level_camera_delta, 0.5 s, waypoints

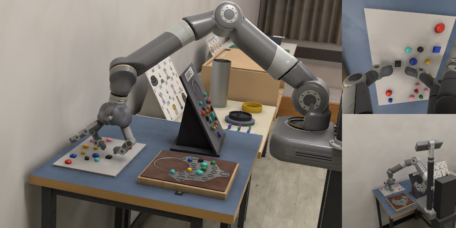R -162 647 1660, -12 99 4, -95 -13 28, 27, tips 0 -26 158, 30 124 157, 0 24 160, -30 123 159. Camera 1525, 2 29 96, 100 -8 0

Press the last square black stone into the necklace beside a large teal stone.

R499506500500500501498t500502500i500500500m500498500r500502498
